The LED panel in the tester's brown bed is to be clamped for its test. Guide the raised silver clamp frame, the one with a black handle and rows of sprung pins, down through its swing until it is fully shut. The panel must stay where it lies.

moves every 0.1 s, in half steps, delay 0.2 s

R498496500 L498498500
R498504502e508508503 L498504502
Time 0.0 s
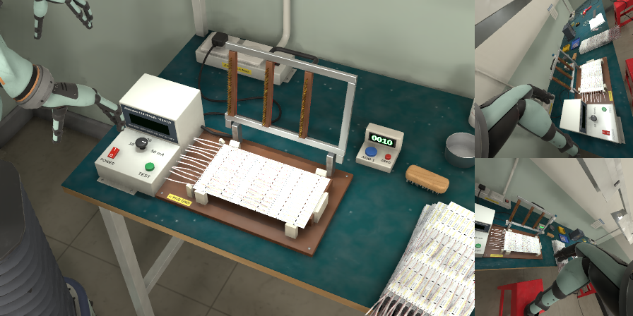C547 R430675432500600500595500531081t513490603i518589604m503590605e394658356 L404678506500600500405500469081t513510603i518411604m503410605e349643566

R500518502e520528504 L500518502e502516500
R504534502500500502500e529550507 L504534502500500502500e502528500
R506548503e531564507 L506546503e506540503
R504556502e532568505 L504554502e510546505
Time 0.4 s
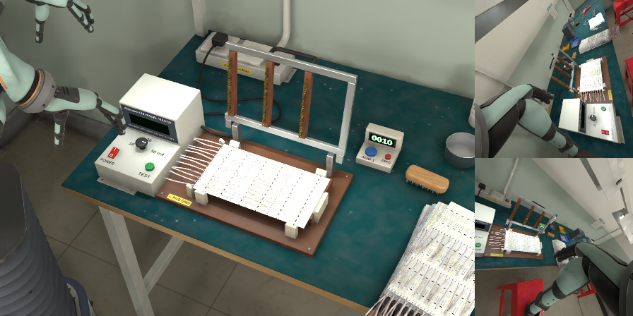C547 R430681432499600500595501531081t513490603i518589604m503590605e398664356 L405684506499600500405499469081t513510603i518411604m503410605e350646566

R498546502e528562505 L498546502e510544505
R494534499e525554507 L494536499e508542503
R494532499e525552509 L494534499e510542503
R496532500e525550511 L496532500e510542503
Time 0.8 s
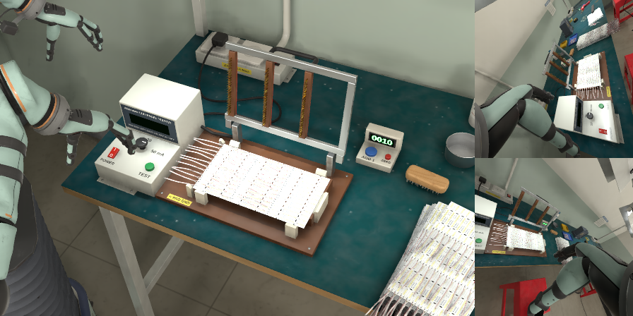C547 R431691432499600500595501531081t513490603i518589604m503590605e404678357 L406694507499600500405499469081t513510603i518411604m503410605e351655567

R496532500e525550511 L498534502e510544503
R494532499e525552511 L508548505498500504500e521554508
R492522499e527548513 L515548506497500506500e529558507
R490506499500500498500e521534514 L512528503e522542504
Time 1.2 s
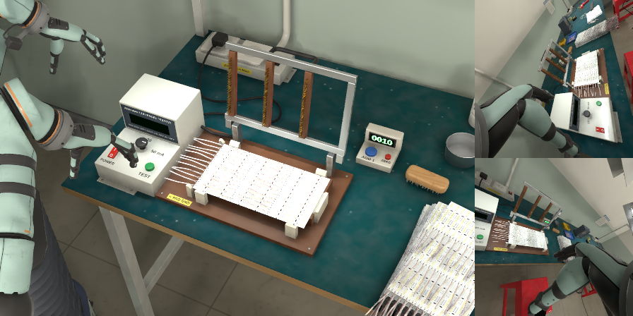C547 R431699432499600500595501531081t513490603i518589604m503590605e408690359 L407704507498600499405498469081t513510603i518411604m503410605e354665568

R492494499 L500506502
R490492499 L492496499500500500500
hold
hold
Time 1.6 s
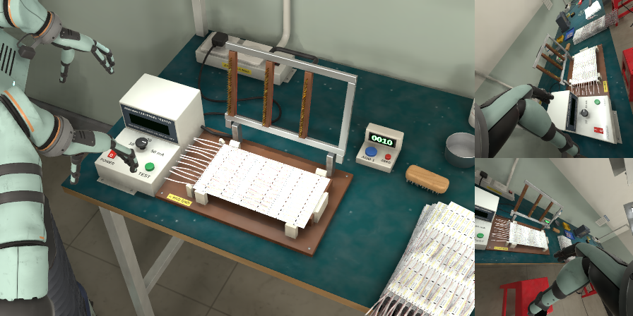C547 R429699431500600500595500531081t513490603i518589604m503590605e411694360 L408707507496600499405496469081t513510603i518411604m503410605e355670568

R504500504
R509500511500498498500
R516498518500496496500
R529496531503492492500
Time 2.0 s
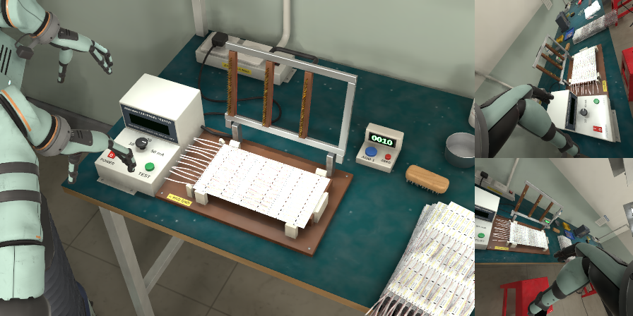C547 R431700432501600500595499532081t513490603i518589604m503590605e411694361 L408707507496600499405496469081t513510603i518411604m503410605e356670568

R543496547505488488500
R558498560507486487500
R567498569510484483500
R569496572510482481500
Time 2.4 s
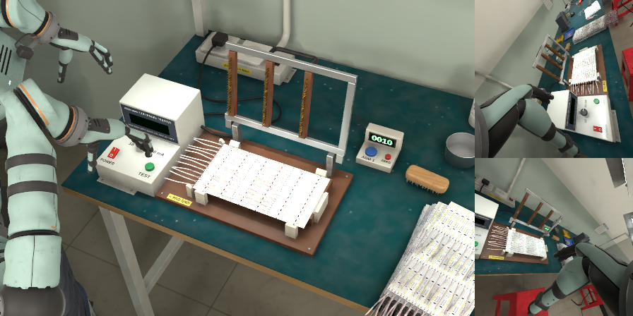C547 R440699442507600504592492539081t513490603i518589604m503590605e417694366 L408707507496600499405496469081t513510603i518411604m503410605e356670568

R569496572510482481500
R569498572510482483500
R569500572510482483500
R569500572510482481500
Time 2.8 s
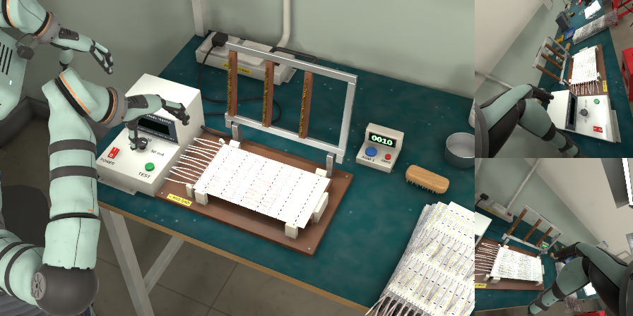C547 R456699458518598512584478550081t513490603i518589604m503590605e428697376 L408707507496600499405496469081t513510603i518411604m503410605e356670568

R569500570510484481500
R569500570510484481500
R569502572510482481500
R569504572510482481500 L498498500
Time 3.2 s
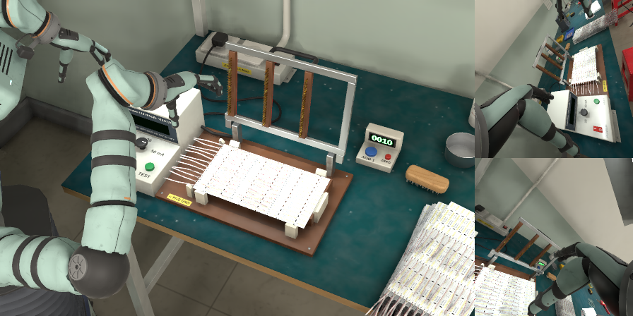C547 R472699474527594521573465558081t513490603i518589604m503590605e437704387 L408707507496600499405496469081t513510603i518411604m503410605e356670568

R569506572510484481500t500502501i500498501m500497500
R569506572510484481500m500499500
R569508572510482481500t500507502i500496501m500498500
R567512571510482481500t500502501m500497500
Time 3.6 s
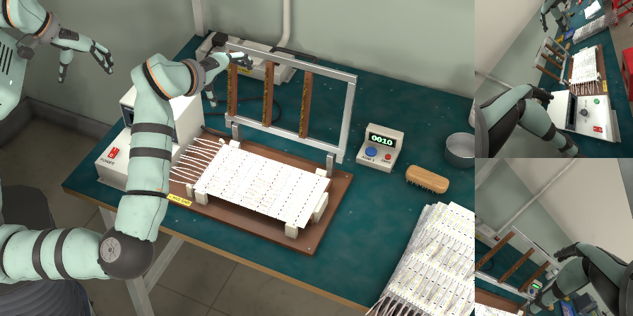C547 R488701490535588531560453565081t513491604i518588605m503588605e443711400 L408708507496600499405496469081t513510603i518411604m503410605e356670568

R567518569510484481500t500506501m500498500
R565522569510484481500t500501500i500498500m500498500
R563526569510484481500i500499500
R556532562508488485500t500503501i500497501m500498500
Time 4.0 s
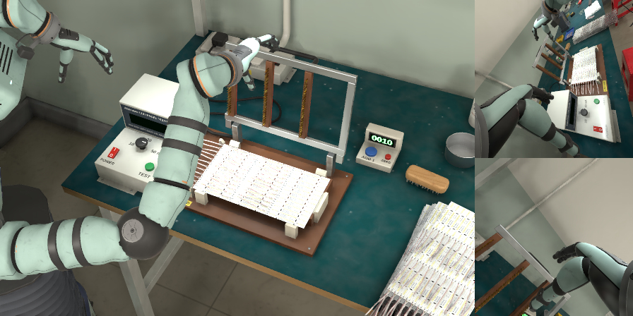C547 R503704506541581542545443569077t513496605i518584605m503586605e446719415 L408708507496600499405496469081t513510603i518411604m503410605e356670568

R547534553505492488500t500499500i500498500m500498500
R538534542505496492500t500502500i500496500m500495500
R528534535t500504499m500495500
R519528526t500507499i500497499m500495500
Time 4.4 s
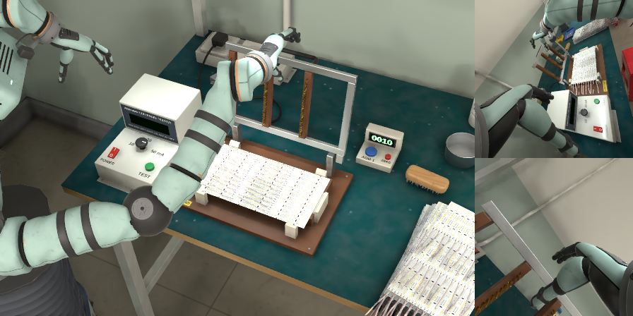C547 R515712519543576548535437569072t513497605i518580606m503583605e445723430 L408708508496600499405496469081t513510603i518411604m503410605e356670568

R512522517t500503499i500495500m500493500
R507514511t500506500i500490500m500489500
R504508504t500510500i500488500m500488500
R498502500t500512500i500490500m500490500
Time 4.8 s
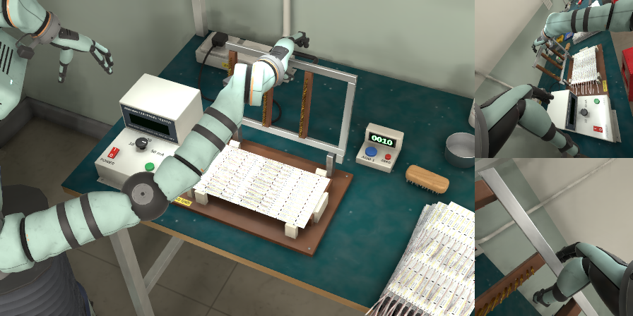C547 R519718523544576548535436569058t513503605i518574606m504574605e442723438 L408708508496600499405496469081t513510603i518411604m503410605e356670568

Rt500503500i500499500m500499500
Rt500499500i500498500m500498500
Rt500503500i500498500m500498500
Rt500504500i500496500m500498500
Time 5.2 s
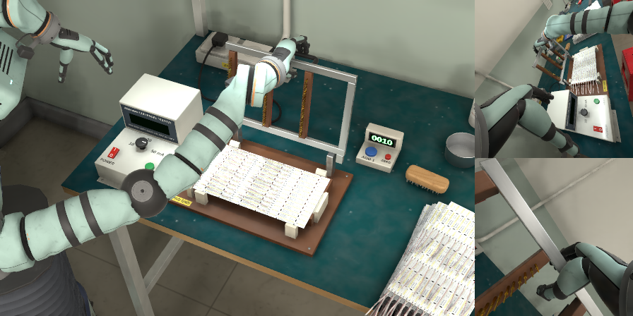C547 R519719524544576548535436569043t513511605i518566606m504567605e442723439 L408708508496600499405496469081t513510603i518411604m503410605e356670568

Rt500501500i500498500m500498500
R494496497t500501500i500499500
R490494495t500501500
R490494495
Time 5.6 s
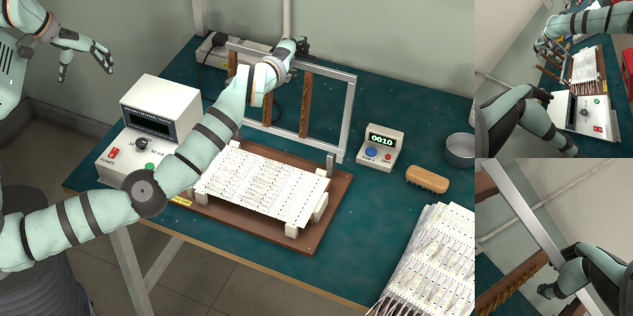C547 R519719524544576548535436569038t513513605i518563606m504564605e442723439 L408708508496600499405496469081t513510603i518411604m503410605e356670568

hold
hold
R491494491
R486490482
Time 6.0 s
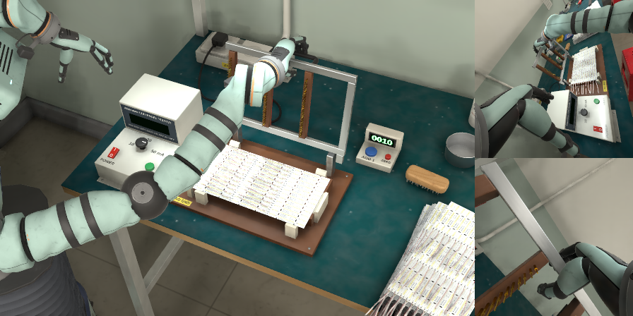C547 R519718524544576548535436569036t513514605i518563606m504564605e443723438 L408708508496600499405496469081t513510603i518411604m503410605e356670568

R481488468502500498500
R475488455504500498500e515516435
R466490440506500499500
R459492427506500497500i500500499
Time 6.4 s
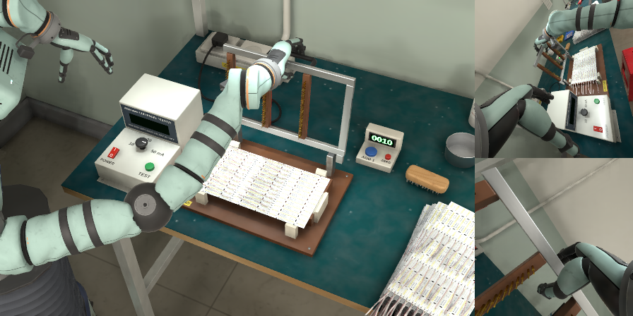C547 R515716518545575549535435568037t513515605i518564606m504564605e445726427 L408708508496600498405496469081t513510603i518411604m503410605e356670568

R455502415506498497500
R451512408506498499500
R449522408506498499500
R449534410506498497500i500500501
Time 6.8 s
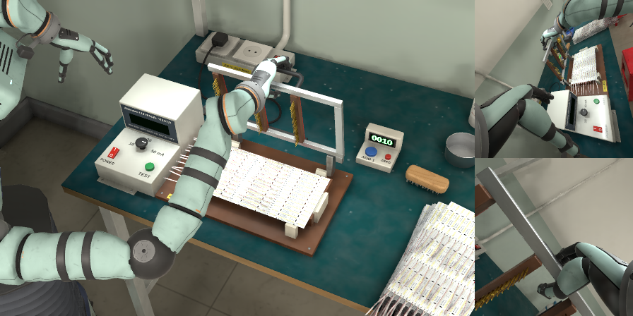C547 R506717500547571553533431564036t513515605i518564605m504564605e446733404 L408708507496600499405496469081t513510603i518411604m503410605e356670568

R453546415506498497500
R456556419506498497500
R459566427508500497500
R463574436508500499500
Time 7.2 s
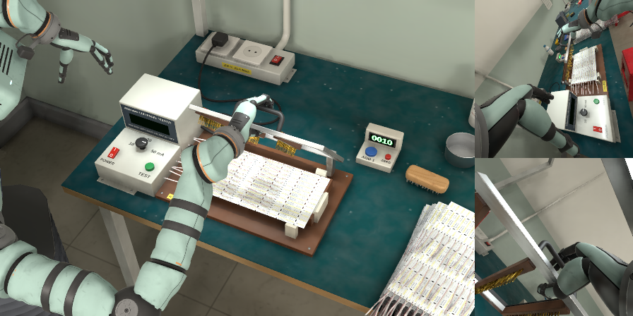C547 R497727481549566556530426560037t513514605i518564606m504564605e438742381 L408708507496600499405496469081t513510603i518411604m503410605e356670568

R470576444506498499500
R474574457504498496500t499502499
R481568470504500496500
R486560478504500498500
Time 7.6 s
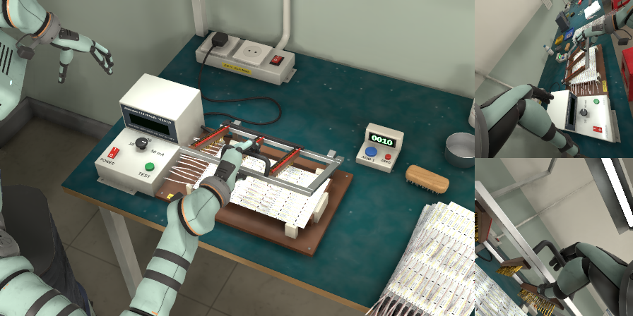C547 R490744469550562560528422556037t513514605i518564606m504564605e428753367 L408708507496600499405496469081t513510603i518411604m503410605e356670568

R490548485504500498500t500502500
R493538489
R495528493
R494520495502500500500t500502500
